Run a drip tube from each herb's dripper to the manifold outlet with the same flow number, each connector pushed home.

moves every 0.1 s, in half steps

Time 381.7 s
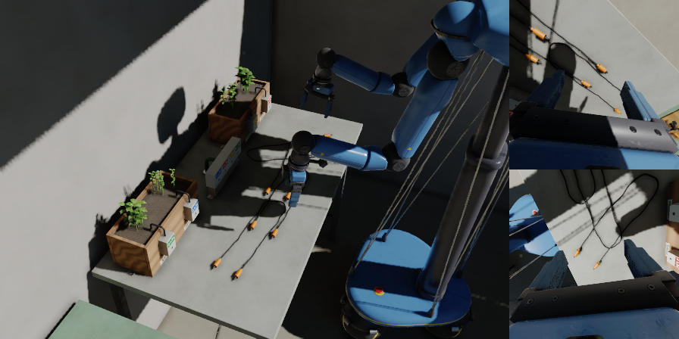C542 R558781649489599497413492549094e640750650 L529799549489599500503501400094e613760554

hold
B501503502
B505510508
B511521515
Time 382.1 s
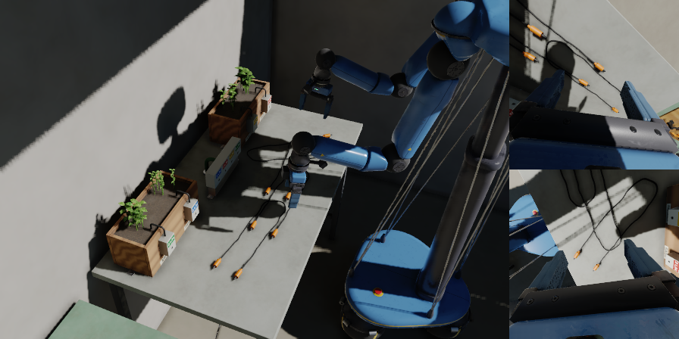C542 R556780646489599496412492547094e638750649 L529798546488599500505500400094e612760552

L495504495 B516531522
B520540529
B523547535
B525552539
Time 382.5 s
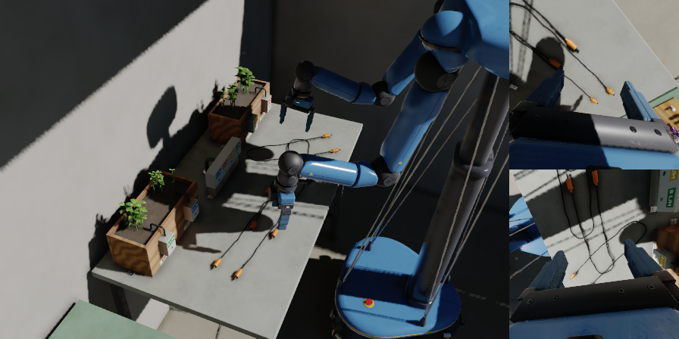C542 R534781621490599495408492539094e618750634 L516799519489599499515501401094e601760536

B526555541
B527557542
B527557542
B526555541
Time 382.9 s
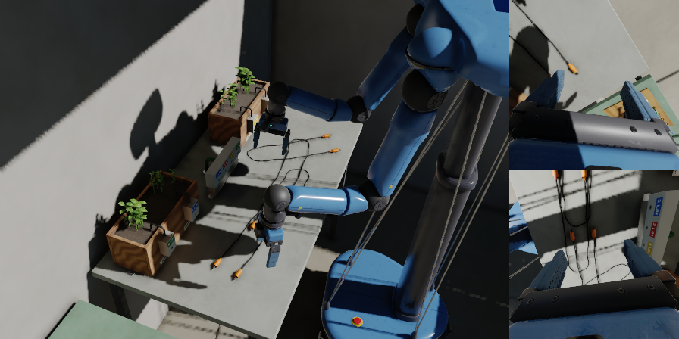C542 R509781585490599494404492526094e591750609 L505799481489599498527501404094e587760509

B524551538
B522545534
B519538528
B515529522
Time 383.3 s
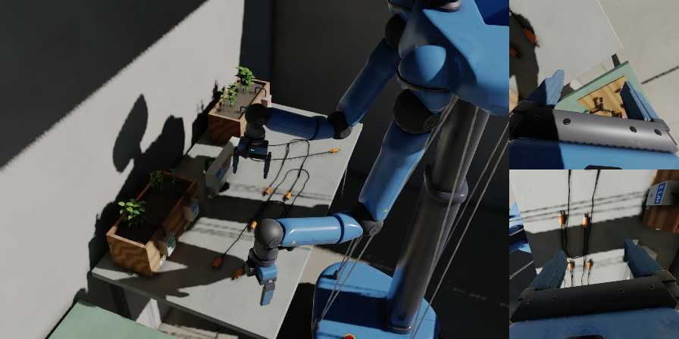C542 R493781554491599494402492517094e571750586 L499799451490599497537501407094e578760486

B510520515
B505509508
hold
hold
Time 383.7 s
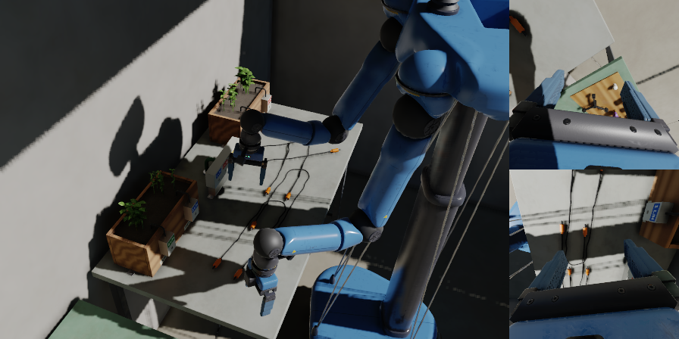C542 R491781549491599494401492515094e566750579 L499799445490599497539501408094e576760480

hold
hold
hold
R499500496500500500460 L499504496500500500460 B500500500
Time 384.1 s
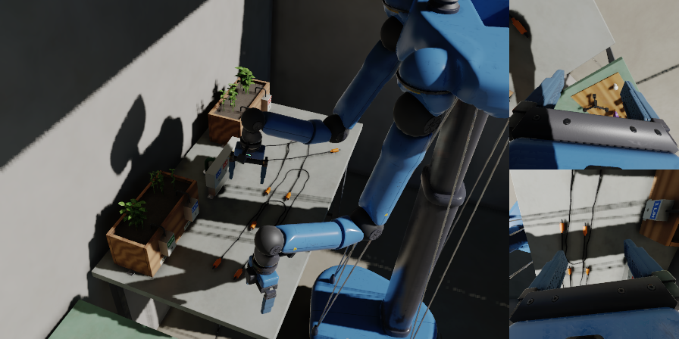C542 R491781549491599493401492515094e567750580 L499799446489599496539501408094e576760480

R502502502502494500460 L500502498499504504460
R507504509504488501460 L502500500499510508460
R514506516506480501460 L504502501496516516500
R517510521508472501460 L504504499495522521500
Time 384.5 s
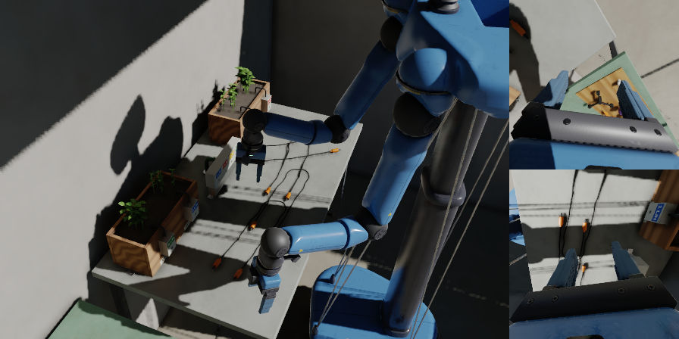C542 R493782552491600496400491502054e568751580 L500800446481598496529502404074e580761481

R517512521512466502473 L507506497494524523460
R517514521512464502500 L505504497494526525463
R517514521512464502500 L504504499496526528500
R517512521512464502500 L506504499498526526500
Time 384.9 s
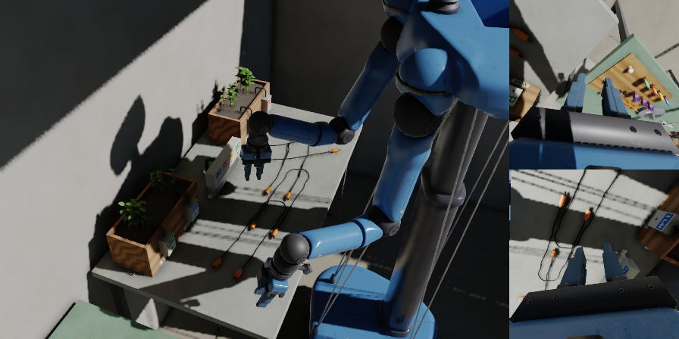C542 R497785557490599502404491474030e572753582 L501801445461592499509503400030e590762486

R519512523512466502500 L506504501498526526500
R519512523512466502500 L506502501498526528500
R519514523514464502500 L506502501500526526500
R517514521512464502500 L506504501502526525500
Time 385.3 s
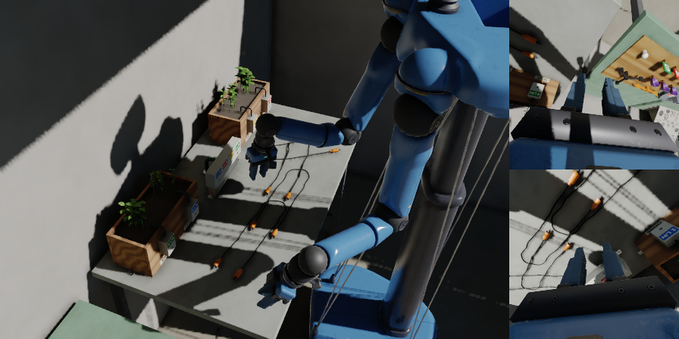C542 R501788562487599509415493448030e578756584 L502801445444582508488502401030e596762490

R515514520510466503500 L506504501504524525500
R515512522509464505500 L506500501502522525500
R517514521509464505500 L504498501501516520500
R515514520509464507500 L502496498500508514500
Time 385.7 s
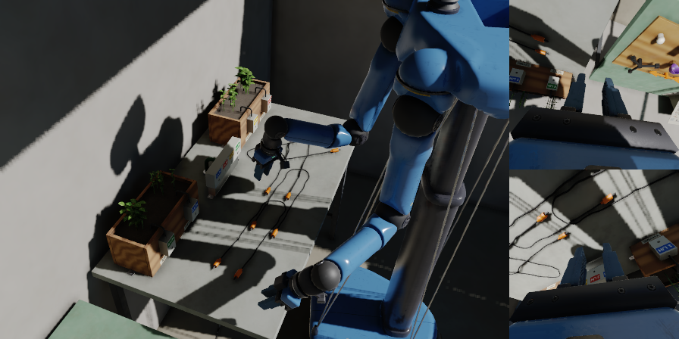C542 R504791566481597511432495427030e586759587 L503801445433572518474501403030e598762492

R515512520509464507500 L502498498499504506500
R517512521507464507500
R515514520505464507500
R515514518505466509500
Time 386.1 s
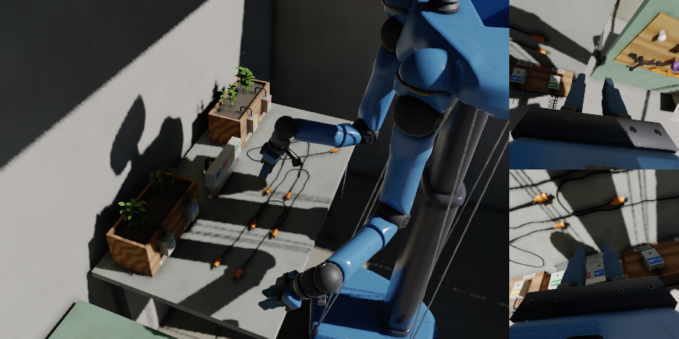C542 R508794571472596509456495410030e595761591 L503801445432571519473500404030e598762492

R515512518505466509500
R515512518505464509500
R515514518505464509500
R517514519503464509500
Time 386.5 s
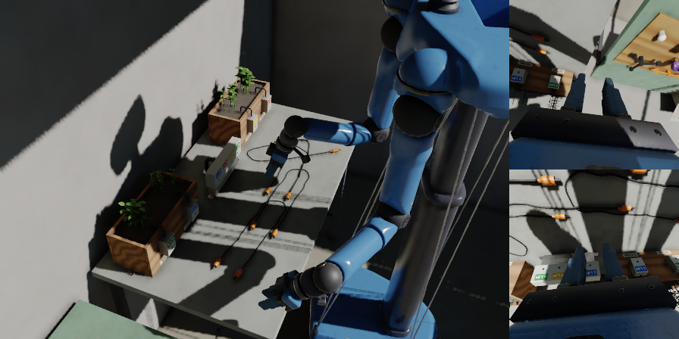C542 R511797575464593503482497402030e605762595 L503801445432571519473500404030e598762492

R517512519503464509500
R516512516501464508500
R516514516501462508500
R518512517501462510500
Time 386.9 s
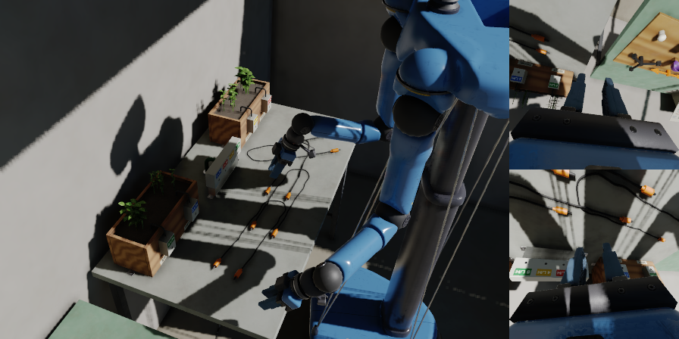C542 R515800579458591493511497401030e616762597 L503801445432571519473500404030e598762492

R520512517499464508500
R520514517499464508500
R518514515499464508500
R518514515499464508500
